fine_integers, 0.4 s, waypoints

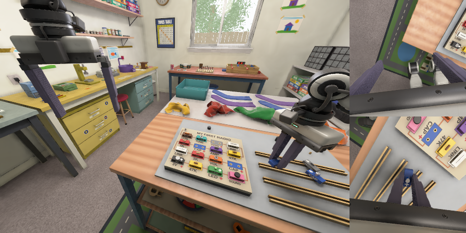R 326 -413 97, -1 -3 -100, 100 -5 -1, 19. L 487 147 277, 0 0 -100, 0 -100 0, 128. Base. Camera 157 -20 430, 83 -19 -53, -22 -97 0
32645,-41349,9659,22667,21508,-445,1910,48651,14662,27695,-31405,-9,-30,12800,0,0,0

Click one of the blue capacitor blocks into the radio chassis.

37020,-32393,8776,26778,16372,-95,10,48654,14669,27690,-31418,-8,-18,12800,-5,1,0
